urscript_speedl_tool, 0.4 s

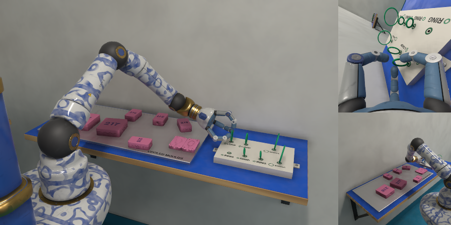R 242 530 1036, 84 31 -44, -27 95 16, 27, tips 0 -22 132, 19 10 132, -19 11 132. Base. Camera 584, 0 40 92, 100 0 0

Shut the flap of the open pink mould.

speedl(in_tool([0.000, 0.000, 0.000, 0.00, 0.00, 0.00]), a=5)
rq_move(191)
set_thumb([0.000, -0.003, 0.000])
set_index([0.003, 0.002, 0.001])
set_middle([-0.003, 0.001, 0.001])
set_base([0.000, 0.000, 0.000])
